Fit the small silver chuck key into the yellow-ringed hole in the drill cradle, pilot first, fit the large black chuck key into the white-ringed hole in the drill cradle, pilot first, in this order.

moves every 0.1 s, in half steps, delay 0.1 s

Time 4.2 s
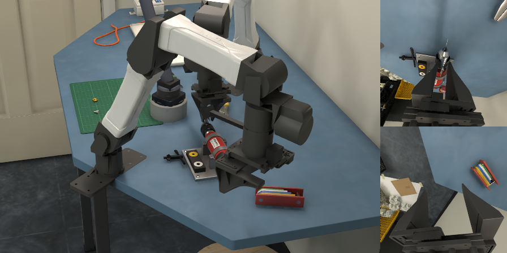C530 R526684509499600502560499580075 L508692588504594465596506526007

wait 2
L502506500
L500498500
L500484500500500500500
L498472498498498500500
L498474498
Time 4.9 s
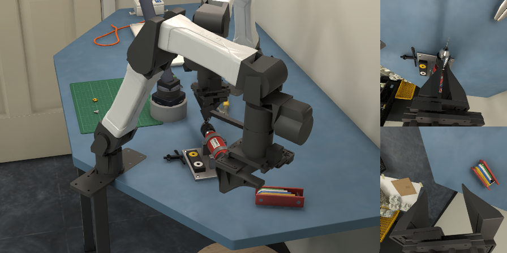C530 R526684509499600502560499580075 L508691588504594465596506526006

L497478491502494498500
L496484477502484500500
L491488456502472502500
L485504436501458504500
L479518419501448504500
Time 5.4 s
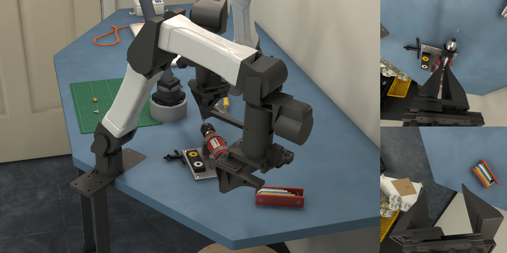C530 R526684509499600502560499580075 L507687583506594466592507538006

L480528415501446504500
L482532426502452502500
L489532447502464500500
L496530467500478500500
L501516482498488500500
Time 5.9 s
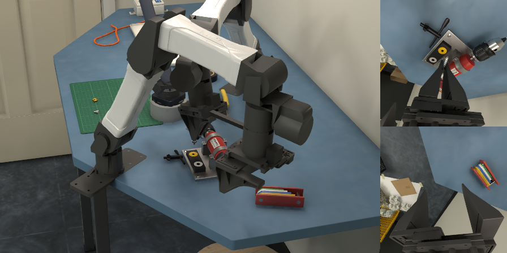C530 R526684509499600502560499580075 L501692566514594470572511568006

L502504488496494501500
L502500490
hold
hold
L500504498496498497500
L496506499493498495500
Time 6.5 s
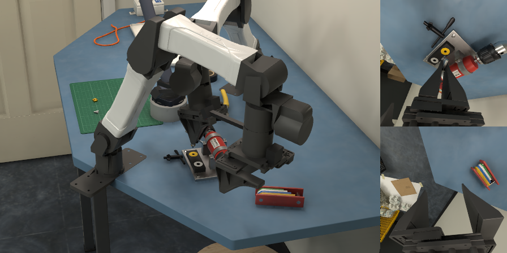C530 R526684509499600502560499580075 L500693564514594469570513570006

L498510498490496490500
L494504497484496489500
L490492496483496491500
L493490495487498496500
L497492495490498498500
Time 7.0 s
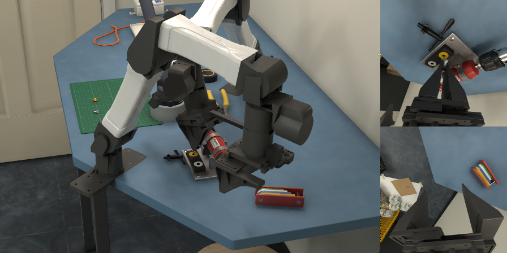C530 R526684509499600502560499580075 L500697565523590464570511571006

L499490496
hold
hold
L500504498498500500500
L500520502502500498500
L499524506504500499500
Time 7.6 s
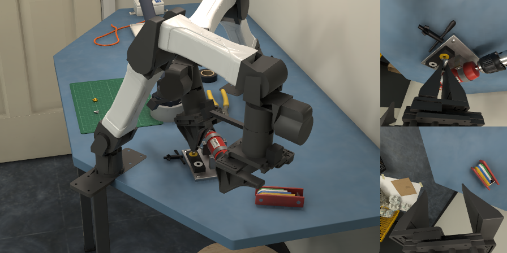C530 R526684509499600502560499580075 L500698565523590463570511571006

L503528507505500497500
L502534511507500497500
L504536513509500495500
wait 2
L501522506504500499522
L500508500500500500500
